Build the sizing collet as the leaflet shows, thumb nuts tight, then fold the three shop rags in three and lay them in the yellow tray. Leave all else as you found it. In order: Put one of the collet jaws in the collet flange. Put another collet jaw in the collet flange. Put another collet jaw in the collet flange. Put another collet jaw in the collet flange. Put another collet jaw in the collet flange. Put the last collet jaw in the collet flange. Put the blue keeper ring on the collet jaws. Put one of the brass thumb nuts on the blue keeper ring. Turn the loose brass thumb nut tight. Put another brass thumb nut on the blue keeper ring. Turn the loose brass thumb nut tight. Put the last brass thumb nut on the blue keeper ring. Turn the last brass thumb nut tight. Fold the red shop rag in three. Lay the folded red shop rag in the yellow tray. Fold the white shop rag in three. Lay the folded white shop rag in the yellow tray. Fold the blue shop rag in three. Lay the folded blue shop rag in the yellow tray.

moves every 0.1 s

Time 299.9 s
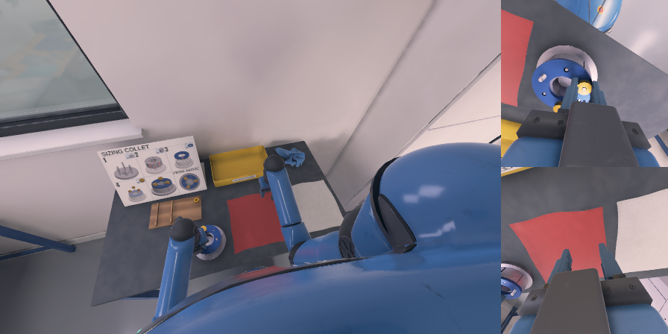C555 R521693347499600500597501524054e542654272 L447702289499600499414499449025e445654211

hold
L500500500500500500514
hold
hold
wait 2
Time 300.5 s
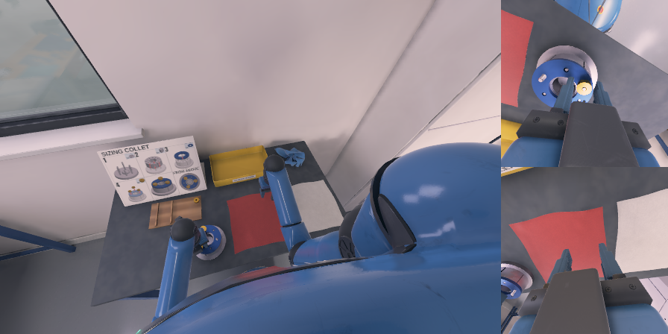C555 R521693347499600500597501524054e542654272 L447702289499600499414499449039e445654211

hold
hold
L500499500500488500500
L500499500500466500500
L500500500500452500500
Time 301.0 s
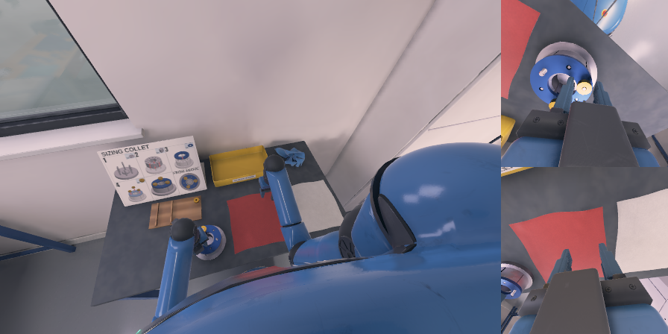C555 R521693347499600500597501524054e542654272 L447702289500600498429499430039e445654211

L500500499500448500500
L500500499500447500500
L501500500500447500500
L501500500500447500500
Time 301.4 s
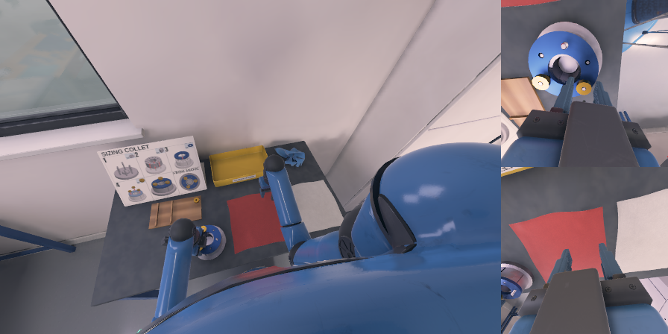C555 R521693347499600500597501524054e542654272 L447702289501600499492499400039e445654210

L500500500500447500500
L500500500500447500500
L500500500500447500500
L500499500500447500500
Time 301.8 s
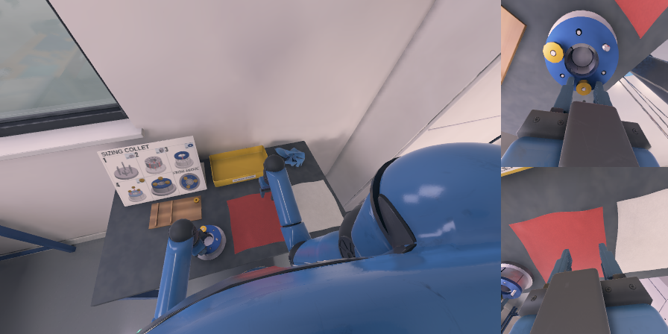C555 R521693347499600500597501524054e542654272 L447703289501600500574499433039e445654210

L499499500500447500500
L499500500500448499500
L500500500500448499500
L501500500500447500500
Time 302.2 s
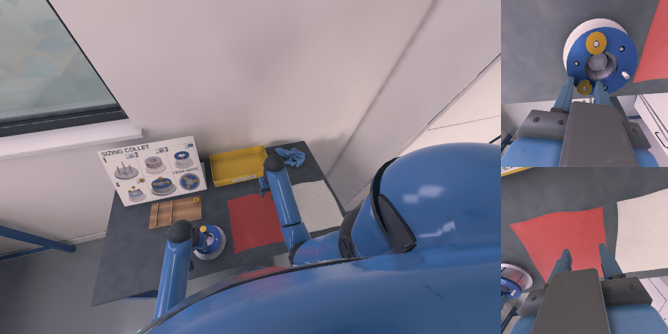C555 R521693347499600500597501524054e542654272 L447702289502600501600498508039e445654209

L500500500500452500500
L500500500500472500500
L500500500500491500500
hold
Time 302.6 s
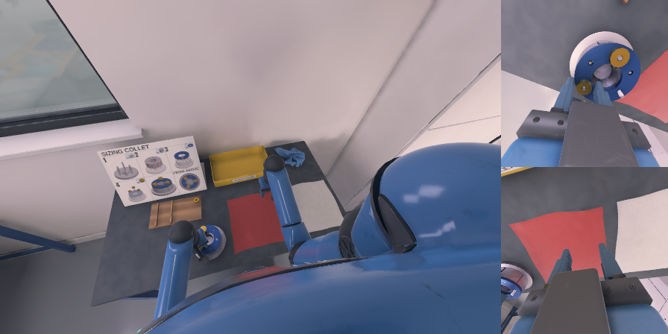C555 R521693347499600500597501524054e542654272 L447702289501600501586498551039e445654209

hold
hold
L500499500500500500496
hold
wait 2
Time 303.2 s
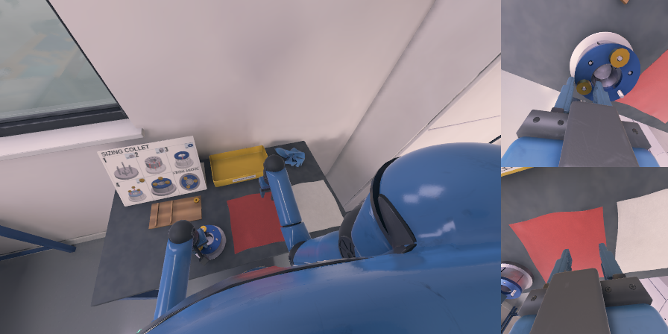C555 R521693347499600500597501524054e542654272 L447702289501600501586498551035e445654209

L500500500500501500496
hold
L500500500500500500496
hold
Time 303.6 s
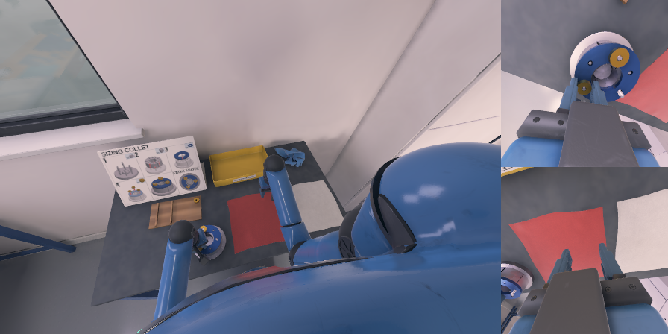C555 R521693347499600500597501524054e542654272 L447702289501600501586498551027e445654209

L500500500500500500496
hold
L500500500500500500496
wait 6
L501500500500504500500
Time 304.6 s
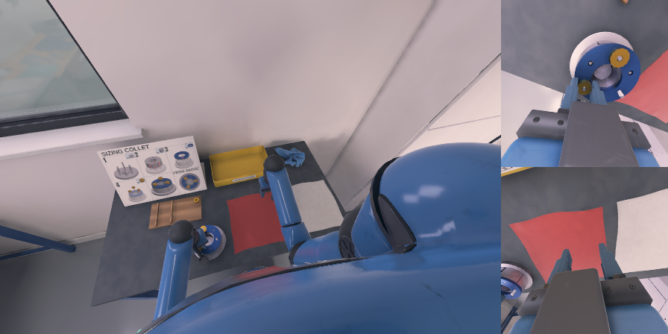C555 R521693347499600500597501524054e542654272 L447702289501600501586499551025e445654209

L501500500500518500500
L500500500500532500500
L500500500500538500500
L500500500500539500500
